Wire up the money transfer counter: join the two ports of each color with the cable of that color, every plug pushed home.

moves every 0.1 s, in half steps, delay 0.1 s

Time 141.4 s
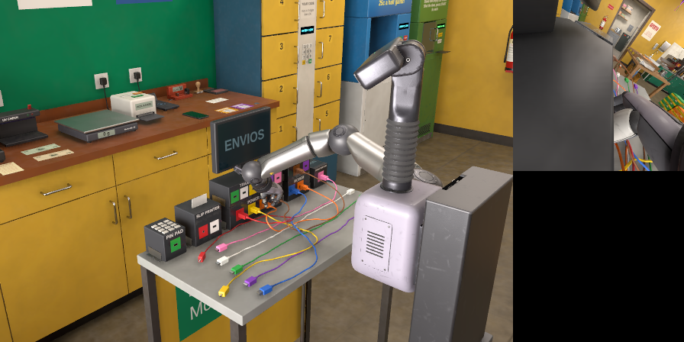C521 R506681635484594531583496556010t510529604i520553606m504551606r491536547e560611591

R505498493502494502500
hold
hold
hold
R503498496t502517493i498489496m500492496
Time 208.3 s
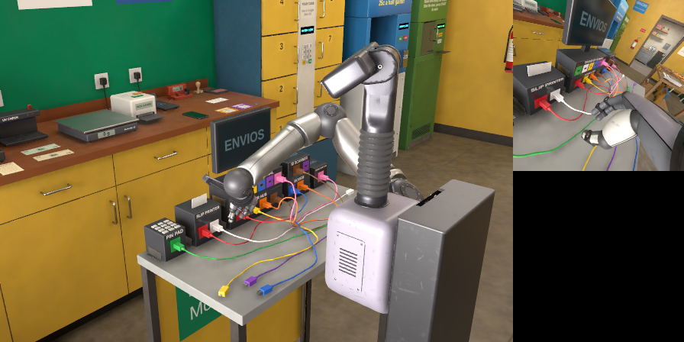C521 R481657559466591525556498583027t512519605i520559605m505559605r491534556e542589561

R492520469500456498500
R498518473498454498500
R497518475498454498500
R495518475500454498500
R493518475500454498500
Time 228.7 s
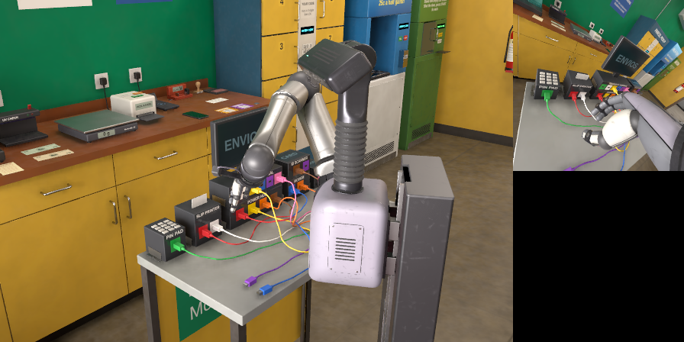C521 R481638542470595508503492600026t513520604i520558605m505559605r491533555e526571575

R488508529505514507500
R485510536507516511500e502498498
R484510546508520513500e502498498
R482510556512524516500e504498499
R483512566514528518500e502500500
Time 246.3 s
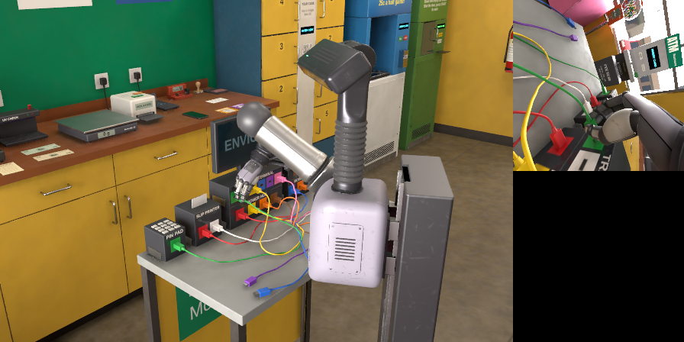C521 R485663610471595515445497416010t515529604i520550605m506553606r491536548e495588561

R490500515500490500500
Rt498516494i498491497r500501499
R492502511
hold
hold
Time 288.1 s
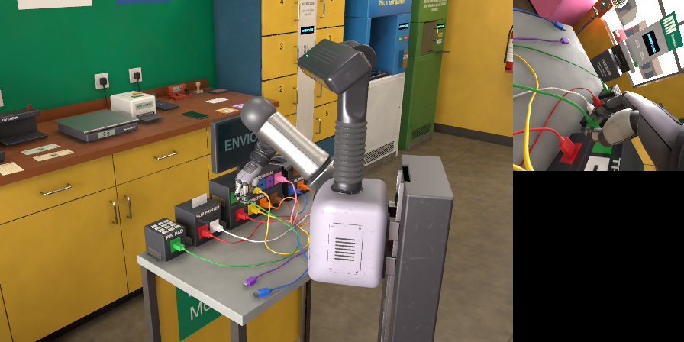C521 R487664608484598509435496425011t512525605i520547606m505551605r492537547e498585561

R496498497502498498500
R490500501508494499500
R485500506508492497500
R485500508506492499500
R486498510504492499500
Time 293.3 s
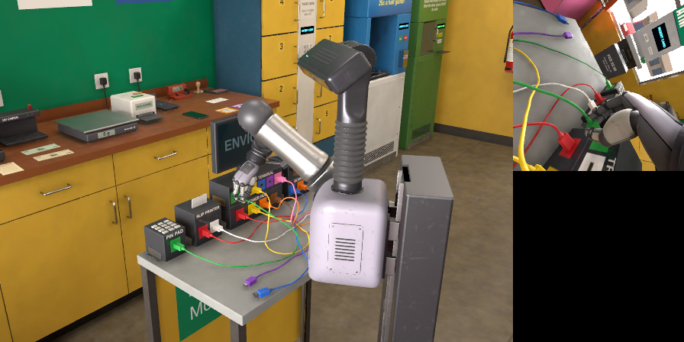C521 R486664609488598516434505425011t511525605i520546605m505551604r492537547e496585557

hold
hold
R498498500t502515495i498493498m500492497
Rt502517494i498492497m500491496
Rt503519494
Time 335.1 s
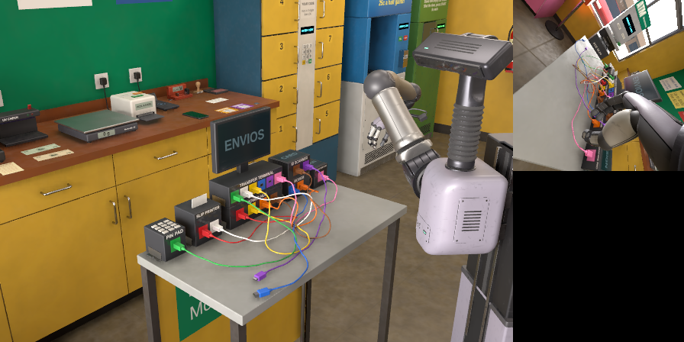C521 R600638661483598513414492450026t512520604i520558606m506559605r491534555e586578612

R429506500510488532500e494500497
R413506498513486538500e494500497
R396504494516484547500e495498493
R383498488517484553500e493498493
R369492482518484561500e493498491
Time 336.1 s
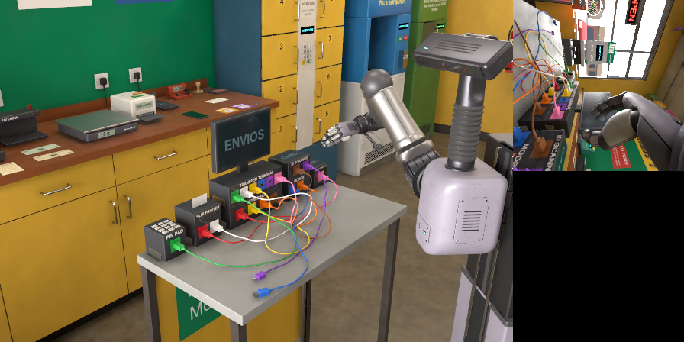C521 R550635656419553524448452429026t512520604i520558606m506559605r491534555e582576607

R360440430513510581500e489492478
R371438422510518576500e487492476
R385438414504524571500e487490474
R394444405498526562500e486490472
R400456393489518549500e483494474
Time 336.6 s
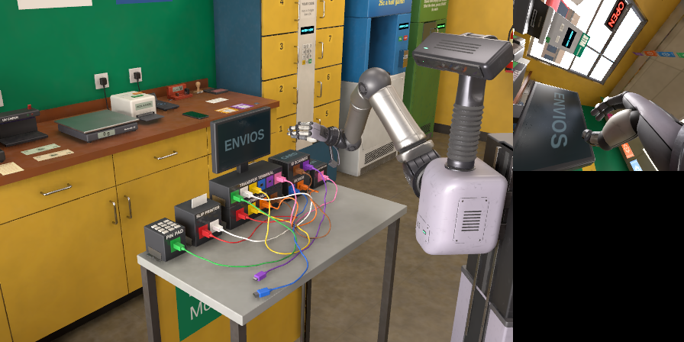C521 R524622643406505534471437428026t512520604i520558606m506559605r491534555e580574603

R399466379481508536500
R401472365476498527500
R407474352471492520500
R417474341470488516500
R430472335468486510500e483500477
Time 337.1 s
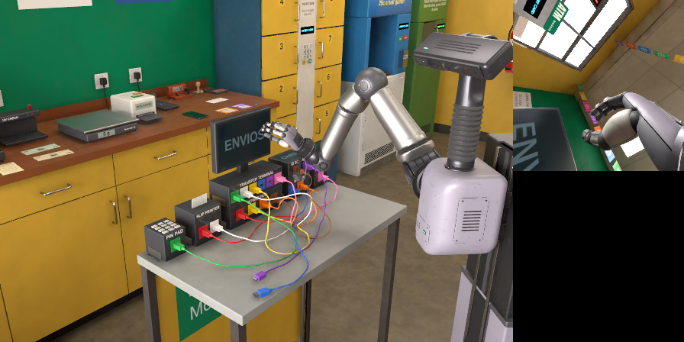C521 R502614618410484541486422439026t512520604i520558606m506559605r491534555e576573597

R439476342465492505500e482504481
R445494371460506497500e475512489
R448520406452524485500e465524491
R453544431445534472500e460532497
R463564444443538462500e460536501
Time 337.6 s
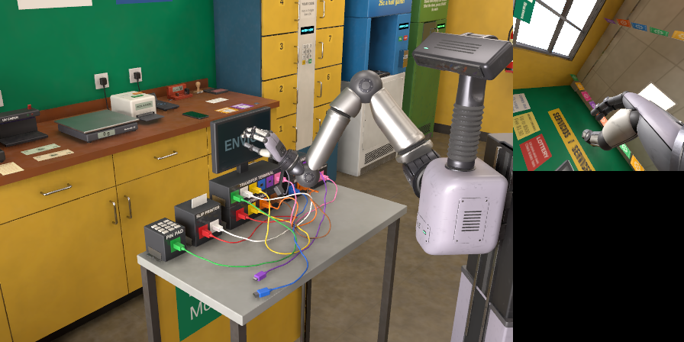C521 R488612589411493546488408463026t512520604i520558606m506559605r491534555e571575593

R484588472446544452500e463536505
R511618520458558440500e466538512
R539642566471568431500e470538514
R554638576475568430500e476534515
R544602544470558439500e483524506
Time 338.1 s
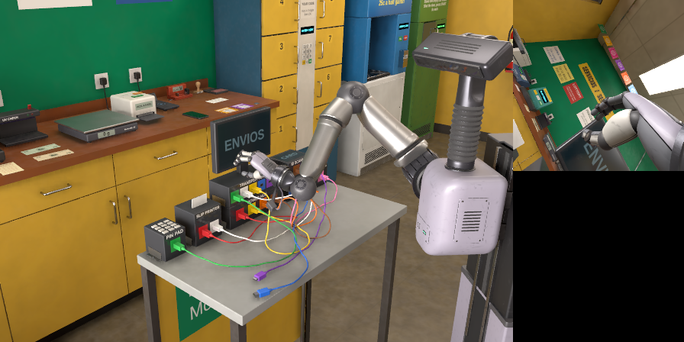C521 R487634588440541569450414508026t512520604i520558606m506559605r491534555e563583595

R521556491456542454500e490510497
R502520444444528466500e495500489
R493498416439520475500e498494486
R493490404436512479500e500492486
R496486398438508481500e500492488
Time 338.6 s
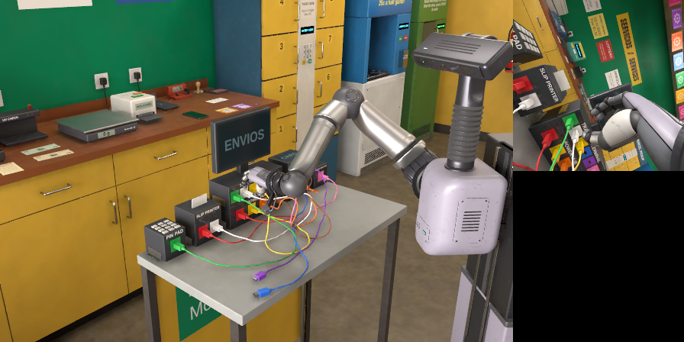C521 R492648587481576562433444549026t512520604i520558606m506559605r491534555e561586594

R500482397440502482500e501492490
R502478399446500484500e499494490
R505474406450498485500e501496492
R506474414455498488500e501496492
R506474424461496489500
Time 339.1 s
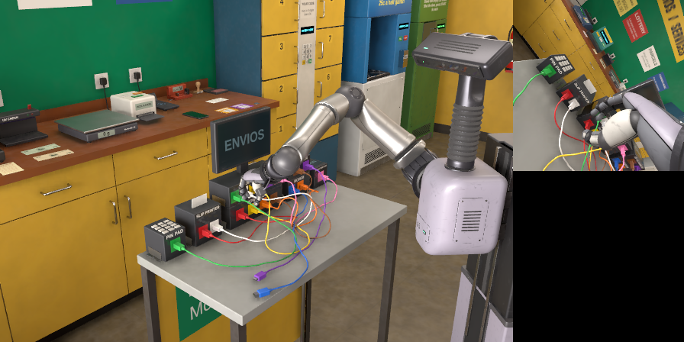C521 R492645565494597525429478568026t512520604i520558606m506559605r491534555e561584592

R507476436469496492500
R507480450475496494500
R507486467482498496500
R505492480
hold
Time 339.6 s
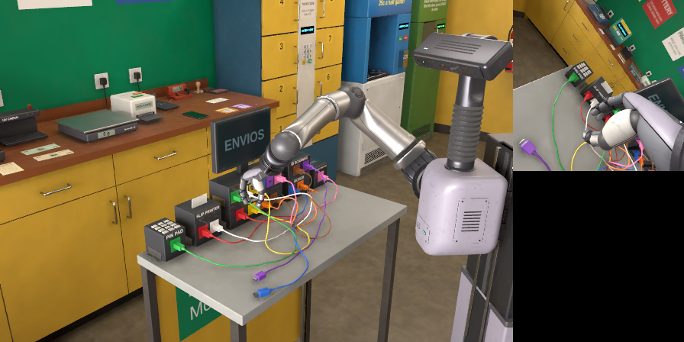C521 R493641551500600502427499568026t512520604i520558606m506559605r491534555e561584591

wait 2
R500498498
hold
R505512491497504504500
R518540472492514511500
R528566455490524517500
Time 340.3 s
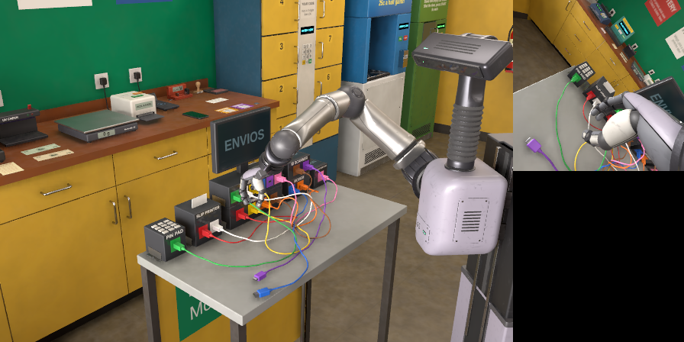C521 R493641550500600500427500569026t512520604i520558606m506559605r491534555e560584591

R534580444487530518500
R534584440487532520500
R536588440485534520500
R536588442485534522500
R536588442485534520500
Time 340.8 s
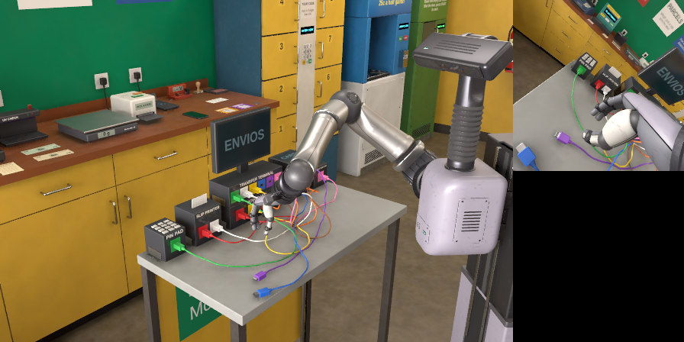C521 R499657539486599493443498582026t512520604i520558606m506559605r491534555e556586583

R536584442487532520500
R534580444487530520500
R529566453490524517500
R518540472492516511500
hold
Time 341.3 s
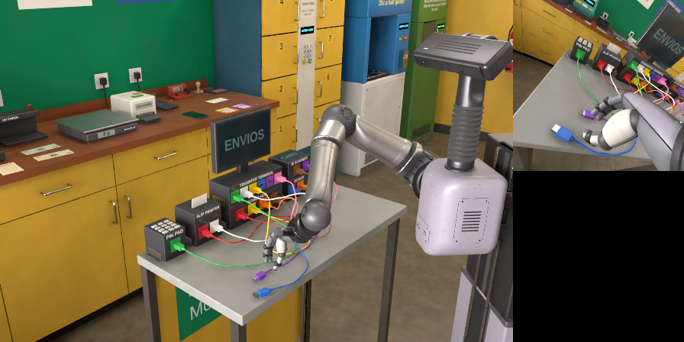C521 R506676527468594488464500593026t512520604i520558606m506559605r491534555e549594568

hold
hold
hold
hold
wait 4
R490524497
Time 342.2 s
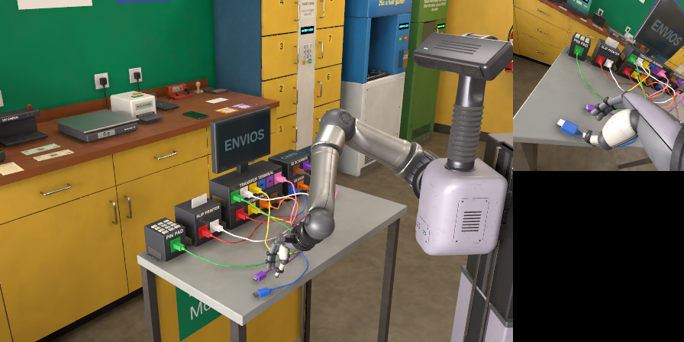C521 R506677526467594488466500594026t512520604i520558606m506559605r491534555e549594567

R481550493
R479564491
R485562492
R493546495
R498532498500500500500
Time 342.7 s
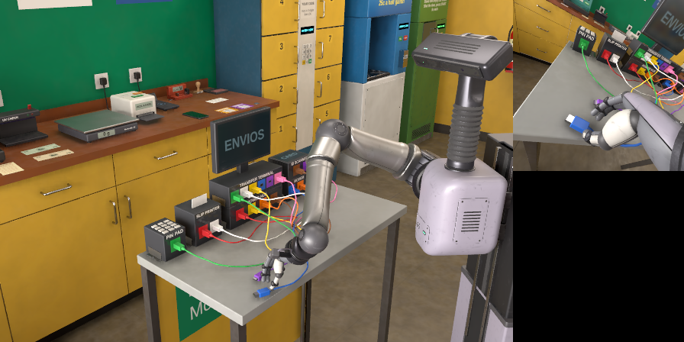C521 R503687525467594488466500594026t512520604i520558606m506559605r491534555e547601564

hold
Rt500503500i500495499m500496500
R502502498t500504500i500494499m500495500
Ri500494500
Rt500503500i500496500m499495500
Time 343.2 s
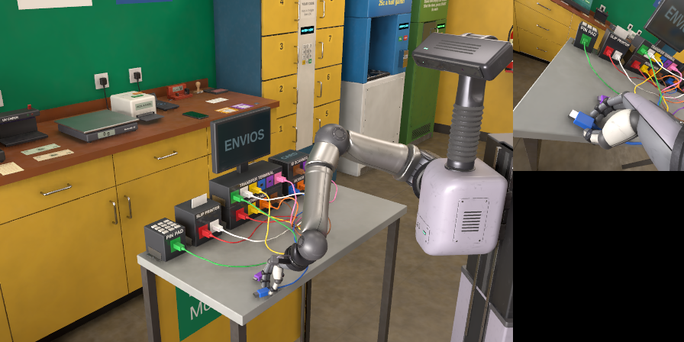C521 R503690525467594488466500594018t513523604i520553605m506555605r491534555e546603562

Rt500503500i500496500m499495500
Rt500503500i500499500m500495500
Rt500498500m500495500
R500500500t500498500m500495500
R500498500m500495500
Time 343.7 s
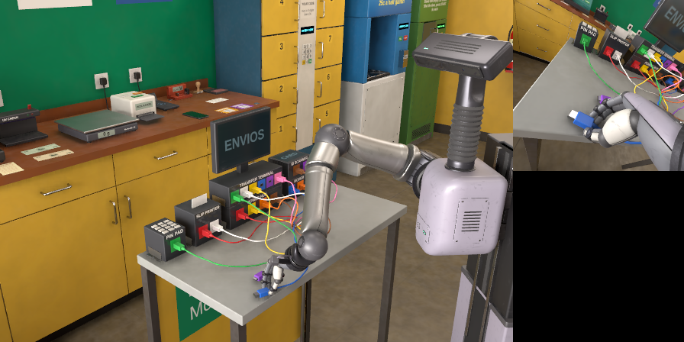C521 R503690525467594488466500594015t512523604i520552606m505549605r491534555e546603562

R500496500m500495500
R500492498t500504500i500498500m500499500
R502482498t501512497i499495498m499498498r500500499
R502470498t501516496i499493498m499496497r500500497
R502456500t501511497i499495498
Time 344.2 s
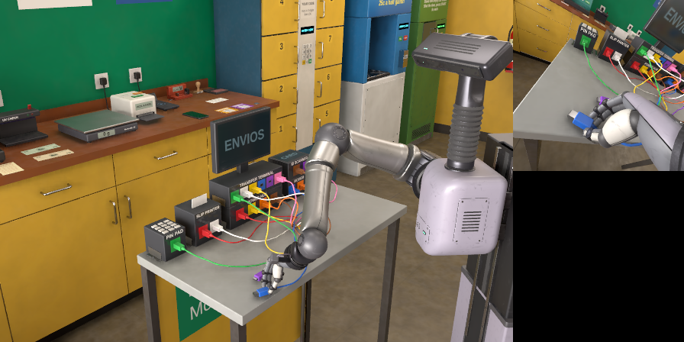C521 R503688525467594488466500594012t513524604i520550605m505546605r491534555e546603563

R502448500t501513496i499493498m500494497
R500458500r500500498
R502476498r500500498
Rr500500498
hold
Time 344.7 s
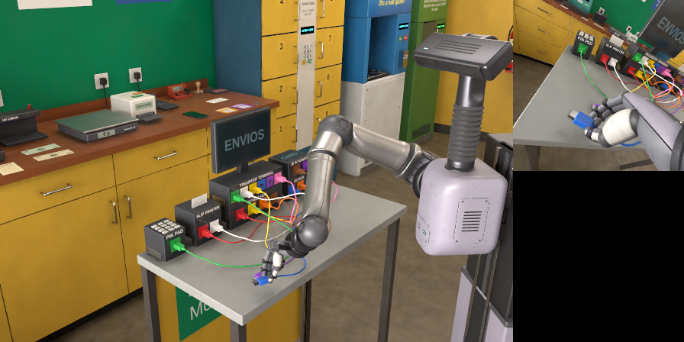C521 R503681525467594488466500594011t513525604i520551605m505546605r492534551e548598565

Rr500501498
hold
R503476508500506500500
R506438527500518500500r500501498
R512402546502528500500
R516386559502536500500
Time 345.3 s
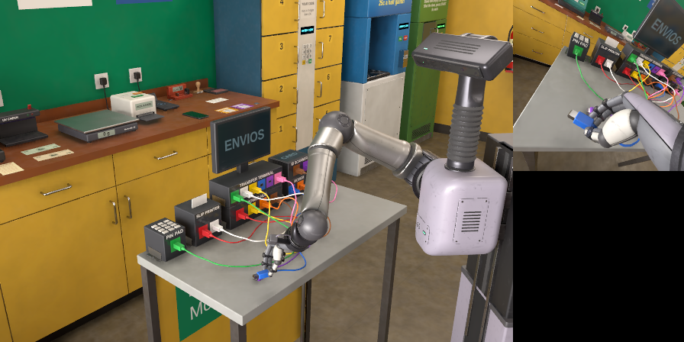C521 R503673529466594491474500597011t513525604i520551605m505546605r491535547e550593568

R521392571502538500500t501514496i499492497r500501499
R525408586502540498500t502516495i499491497m499493496
R526432604502540498500t502517494m499492496
R528458617502540500500t502518494i498490497
R531480625502540500500
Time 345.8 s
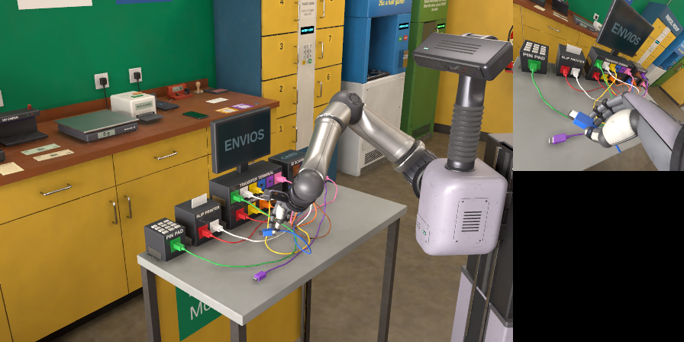C521 R508655548465594502503499600010t513525604i520550605m505546605r491536547e558584582

R531492627502540500500t502518494
R533496630502540500500t502516495i499491497m500493497
R533498630502540500500t501514496i499492497
R533500630502540498500
R531500627502540498500
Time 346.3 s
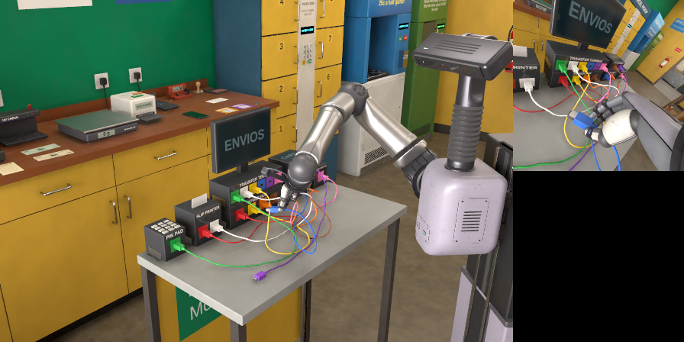C521 R515654576467594512531499595010t512525604i520550605m505546605r491536547e566584600

R531500627502540500500t502516495i499492497
R531498627502540500500t502515496
R529500629502540500500t501514496i499493498m500494497
R521504628502540498500t502516495i498492497m500493497
R503514626504540501500t502518494i498491497m499492496
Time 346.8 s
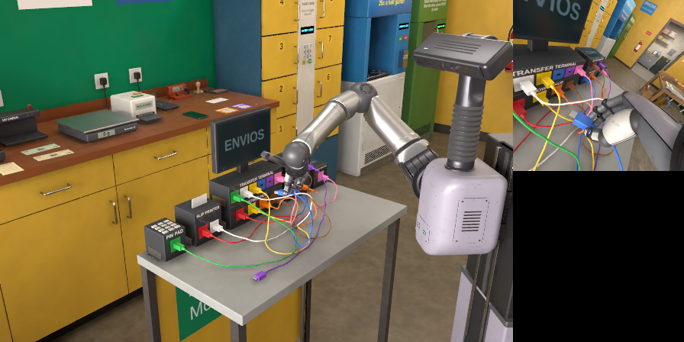C521 R521654602472594521555498584011t512524604i520550605m505545605r491536547e574586612

R481524621504540501500t502520494i498490497m499491496
R461532606504534501500
R450536584502526500500
R456530557502516500500t502520493i498488496m499490495
R472516528
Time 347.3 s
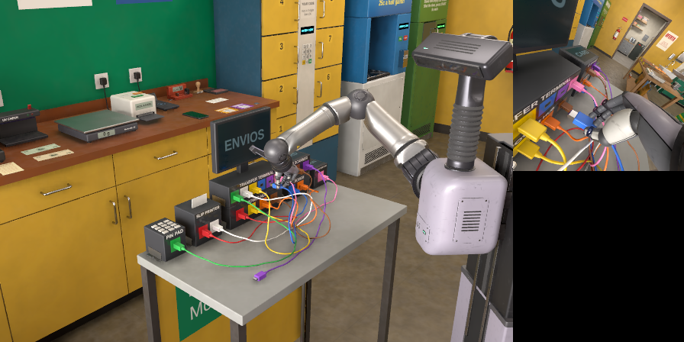C521 R515660625478594528574497567010t513525605i520550606m505545605r491536547e574593617

hold
Rt502518494i499490496m501491496
R500498498t501515496i499491497m501493497
hold
Rm499492496
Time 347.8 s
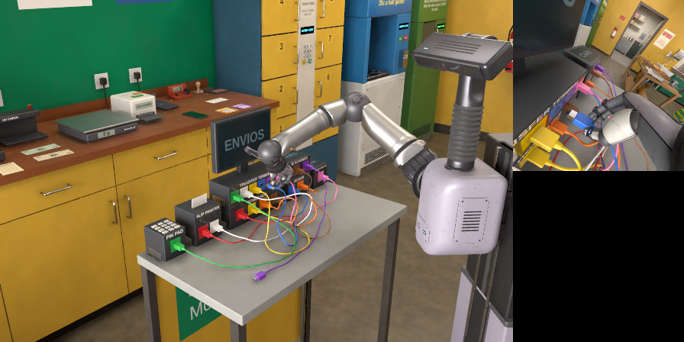C521 R513662628479593529575497566010t513525605i520550606m506545606r491536547e571595616

Rt501516495
hold
R500500500
R493504507498502498500
R484508516497504495500
R479506517497504495500
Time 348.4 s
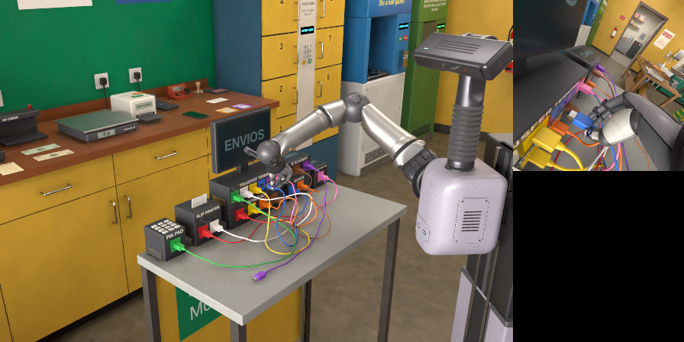C521 R512662628479594529576497565010t513524605i520550606m506545606r491536547e570595616

R482504514
R485500510
R486498510500502500500
R485498510503508505500
R485498510507512507500
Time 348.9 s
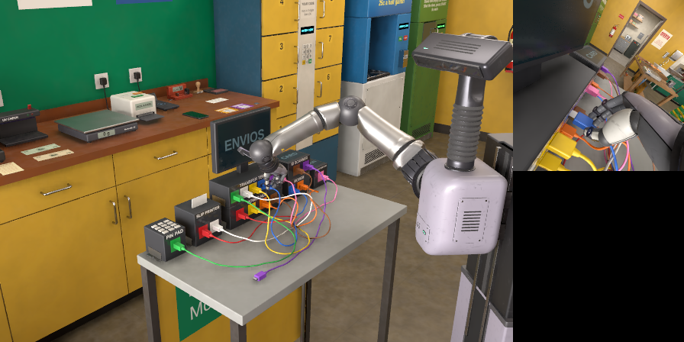C521 R508663632482594528577496564010t512524605i520549606m506545606r491536547e567597614

R487500508509510507500t502517495i498490497m499492496
Rt502519494m499491496
Rt503521493i498489496m499490495
Rt503522493
hold
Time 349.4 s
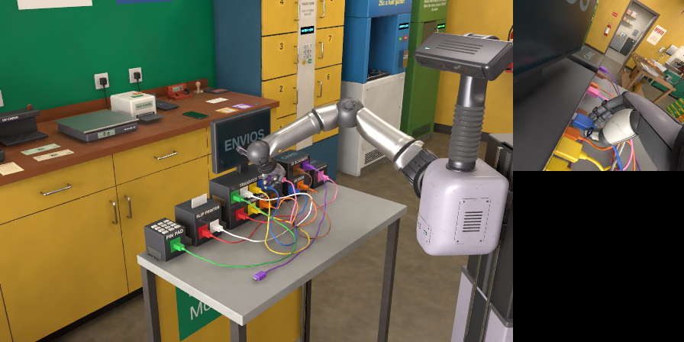C521 R507663632481593532580496559010t511524605i520549606m506545606r491536547e565598613

R493498505i498489496
R489498509500504500500
R482500514496510499500
R474500517496516499500
R469502518496522499500
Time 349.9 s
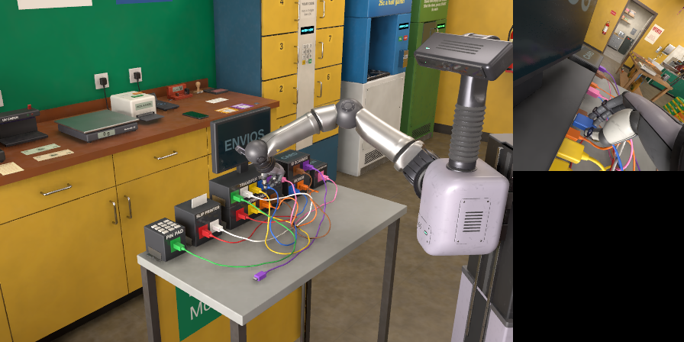C521 R506663633484594531583496555010t510525605i520549606m506546606r491536547e563599612

R470498514500522502500
hold
R480500513503500505500
R490500511503482505500t506519493i498486495m499485494
R501502506505468505500
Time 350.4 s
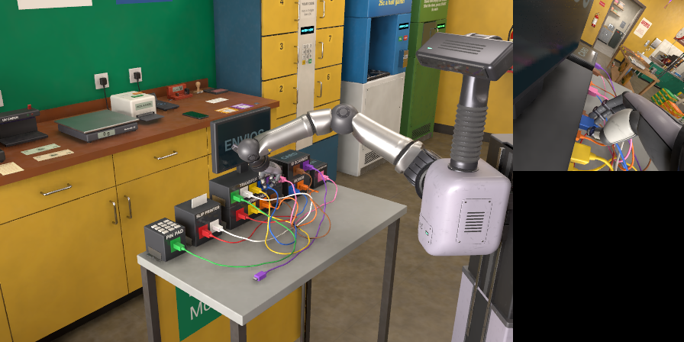C521 R505663633486594531587496550009t508528604i520551607m505549607r491536547e560601610

R510502501509460509500
R512502498509466509500
R508502497507478507500
hold
hold
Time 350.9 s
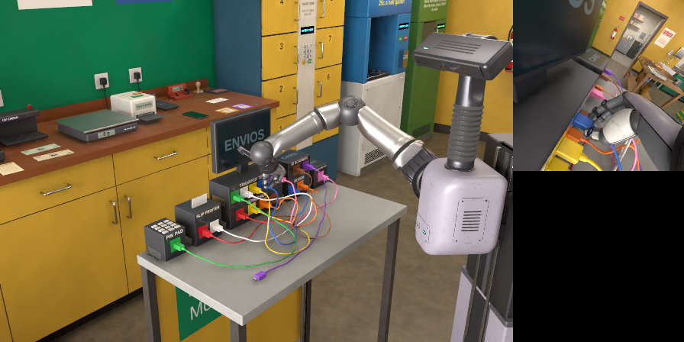C521 R507663633476592532575497566010t512525605i521549606m506545606r491536547e567597614

Rt502520493i498489496m499490495
Rt502518495i498490497m499491496
Rt502517495m499492496
Rt501513497i498495498m499497498r500499502
R500500500t501504498i499503499m499507499r500499504
Rt500497499i500509499m500513499r500497506
R502498500t500496499i500509499m500514499r500498506
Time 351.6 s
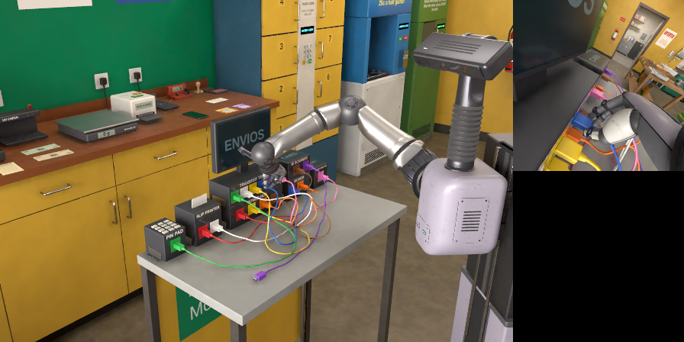C521 R507663633476592532575497566012t512524605i521550606m506546606r491535548e567597615

R504494499i499508499m500509500r500500505
R505490495i499503500r500500503
R507480491
R515470482500498500500r500500501
R528462457500490500500
